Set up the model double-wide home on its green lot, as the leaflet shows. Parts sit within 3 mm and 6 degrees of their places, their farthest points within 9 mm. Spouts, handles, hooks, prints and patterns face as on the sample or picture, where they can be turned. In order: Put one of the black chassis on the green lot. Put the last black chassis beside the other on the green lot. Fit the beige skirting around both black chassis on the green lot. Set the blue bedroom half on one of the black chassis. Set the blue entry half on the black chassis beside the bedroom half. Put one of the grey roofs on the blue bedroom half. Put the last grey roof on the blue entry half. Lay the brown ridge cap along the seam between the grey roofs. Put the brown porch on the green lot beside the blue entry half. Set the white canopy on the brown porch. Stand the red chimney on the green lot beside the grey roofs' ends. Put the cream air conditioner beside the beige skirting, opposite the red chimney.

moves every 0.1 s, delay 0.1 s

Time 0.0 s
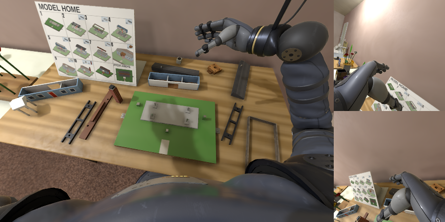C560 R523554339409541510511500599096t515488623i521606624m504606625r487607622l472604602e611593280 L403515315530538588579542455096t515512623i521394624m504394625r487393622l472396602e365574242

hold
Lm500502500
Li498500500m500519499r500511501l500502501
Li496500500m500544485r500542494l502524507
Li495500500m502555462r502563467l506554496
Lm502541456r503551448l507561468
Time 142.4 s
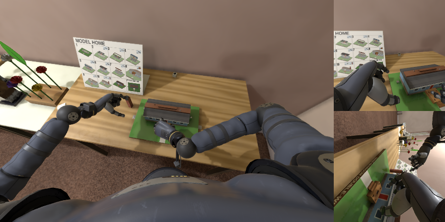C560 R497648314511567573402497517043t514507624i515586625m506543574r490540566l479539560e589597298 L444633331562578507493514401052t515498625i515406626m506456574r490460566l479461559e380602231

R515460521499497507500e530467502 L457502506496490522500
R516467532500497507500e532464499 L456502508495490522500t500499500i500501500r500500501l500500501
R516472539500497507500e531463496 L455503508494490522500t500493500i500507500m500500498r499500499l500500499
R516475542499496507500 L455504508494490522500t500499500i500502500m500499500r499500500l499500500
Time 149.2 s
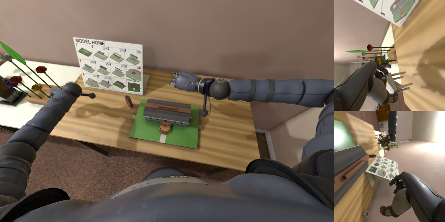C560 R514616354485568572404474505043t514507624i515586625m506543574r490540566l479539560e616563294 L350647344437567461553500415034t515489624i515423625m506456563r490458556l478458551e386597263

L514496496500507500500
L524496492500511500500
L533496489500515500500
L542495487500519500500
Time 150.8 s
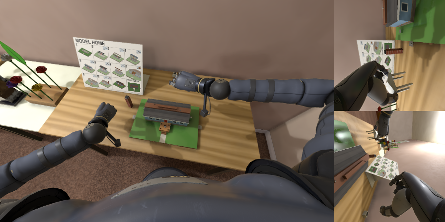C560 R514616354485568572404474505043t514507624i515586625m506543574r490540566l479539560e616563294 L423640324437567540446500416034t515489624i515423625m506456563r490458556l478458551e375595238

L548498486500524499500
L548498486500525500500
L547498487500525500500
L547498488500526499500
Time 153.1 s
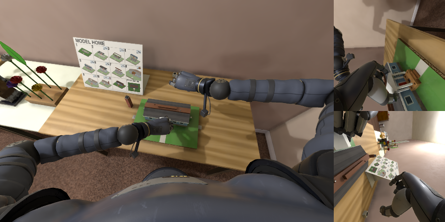C560 R514616354485568572404474505043t514507624i515586625m506543574r490540566l479539560e616563294 L496643314514567573402501518034t515489624i515423625m506456563r490458556l478458551e390600265

L501508501
L501508499
L500509499
L500509500
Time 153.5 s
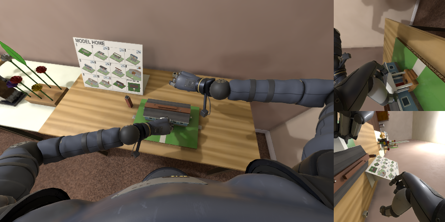C560 R514616354485568572404474505043t514507624i515586625m506543574r490540566l479539560e616563294 L497647315514567573402501518034t514489624i515423625m506456563r490458556l478458551e391601265

L500507500
L500504500
hold
L500501500
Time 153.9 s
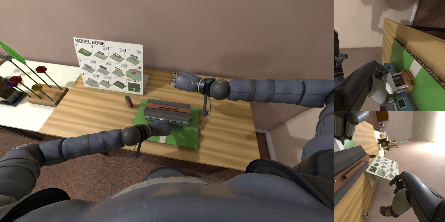C560 R514616354486568572404474505043t514507624i515586625m506543574r490540566l479539560e616563294 L497649315514567573402501518034t514489624i515423625m506456563r490458556l478458551e391602264

hold
hold
Lt503484499r500499500
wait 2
Lt501492499i501508499
Lt499500500i499500500r500501500
Lt500501500i500498500
Lt500502500i500497500
Lt500503500i500497500
Lt500506500i500493500m500501503r500501502l500501501
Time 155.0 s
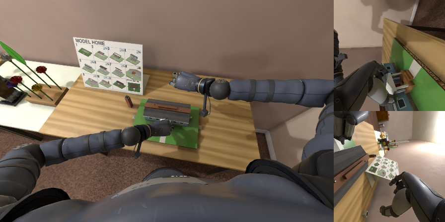C560 R514616354485568572404474505043t514507624i515586625m506543574r490540566l479539560e616563294 L497650315514567573402501518038t514491624i514421625m506456563r490458556l478458551e391602264

Lt501503500m500500506l501503503
Lt501500500m500501507r500501506l500501504
Lt501498500i501499500m500500506r500501504l500501503
Lm500500505l501501506
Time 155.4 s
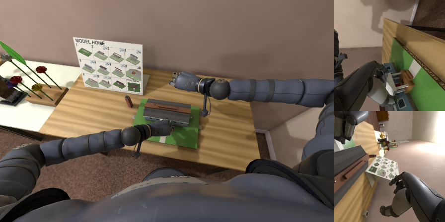C560 R514616354485568572404474505043t514507624i515586625m506543574r490540566l479539560e616563294 L497650315514567573402501518044t515495624i514414625m506456569r490459559l478460553e391602264

Lr500500502
Lm500500502r500500502
Lr500500502
L499496500r500500502
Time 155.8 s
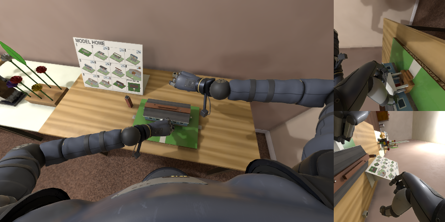C560 R514616354485568572404474505043t514507624i515586625m506543574r490540566l479539560e616563294 L497650315514567573402501518043t515493624i515414625m506456573r490459563l479461559e391602264

L499488500r500500502
L496479502499499500500r500500502
L491470505497498498500
R497500500499501500500t500509500i500492500 L481466509493495496500
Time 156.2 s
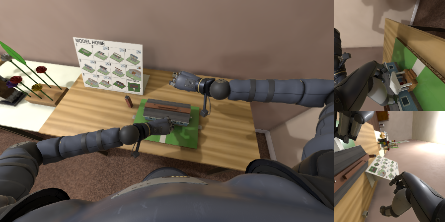C560 R514616354485568572404474505043t514507624i515586625m506543574r490540566l479539560e616563294 L496645315513568572401501517043t515493624i515414625m506457574r490460565l479461559e390600265

R492502500497503501500t500512500i500488500 L468467514488492493500
R487503500495507502500t500512500i500488500e487502513 L461469517485491491500
R482504500493511503500t500509500i500495500e483506516 L459470519485491491500
R478504500492514506500t500501500i500496500 L459470519486490491500
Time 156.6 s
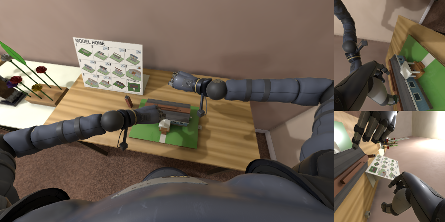C560 R511617354488571570404473511027t514517624i515576626m506543574r490540566l479539560e613564297 L483630320513577562401512506043t515493624i515414625m506457574r490460566l479461559e379585266

R476505500491516509500t501501500 L459471518486490490500
R475506501489518511500i501497500 L459473517488490489500
R475506501488518513500t501506499i501493499m500500499r500500499l500500499 L458473518490488488500
R475505501489517514500t500501500i500497500m500501500r500499500 L456475517491487485500
